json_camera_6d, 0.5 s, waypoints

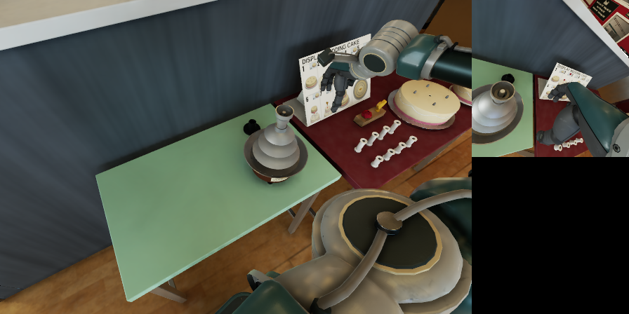R 263 -168 637, 1 59 81, -1 -81 59, 73, tips 15 3 124, 24 90 125, 6 91 125, -10 40 65, -21 39 59. Base. Head -41 54. Camera 784, 0 -59 -81
{"arm": {"position": [0.263, -0.168, 0.637], "rotation": [-1.000, 0.012, 0.002, -0.008, -0.811, 0.585], "gripper": 0.073, "thumb": [0.015, 0.003, 0.124], "index": [0.024, 0.090, 0.125], "middle": [0.006, 0.091, 0.125], "ring": [-0.010, 0.040, 0.065], "little": [-0.021, 0.039, 0.059]}, "base": [0.000, 0.000, 0.000], "head": [-0.714, 0.941]}

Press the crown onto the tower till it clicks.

{"arm": {"position": [0.299, -0.169, 0.629], "rotation": [-1.000, 0.008, 0.000, -0.007, -0.809, 0.588], "gripper": 0.073, "thumb": [0.015, 0.003, 0.124], "index": [0.024, 0.091, 0.125], "middle": [0.006, 0.091, 0.125], "ring": [-0.010, 0.041, 0.066], "little": [-0.021, 0.039, 0.059]}, "base": [0.000, 0.000, 0.000], "head": [-0.713, 0.941]}
